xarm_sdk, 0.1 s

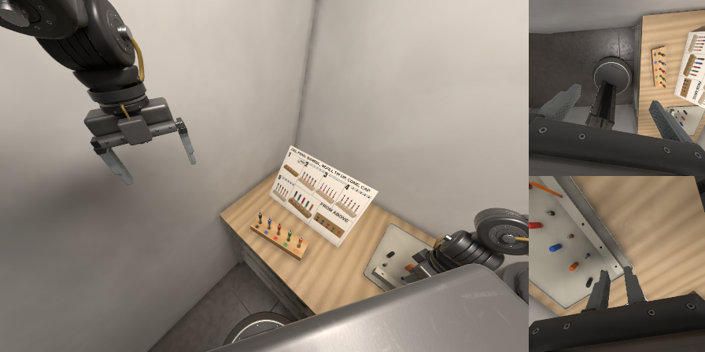R 163 -506 171, 1 0 -100, -17 98 0, 23. L 430 118 543, -9 -2 -100, 25 -97 0, 110. Base. Camera 128 -20 787, 67 -17 -72, -24 -97 0
right.set_servo_cartesian([162.8, -506.1, 170.9, 179.8, 0.4, -170.0])
right.set_gripper_position(181)
left.set_servo_cartesian([430.1, 118.4, 543.0, -179.9, 5.0, 14.3])
left.set_gripper_position(850)
base.move(0.0, 0.0, 0.0)

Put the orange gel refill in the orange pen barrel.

right.set_servo_cartesian([119.9, -545.9, 171.7, 180.3, 0.2, -178.5])
left.set_servo_cartesian([430.5, 118.8, 542.8, -179.9, 5.0, 14.3])
base.move(0.0, -0.1, 0.0)
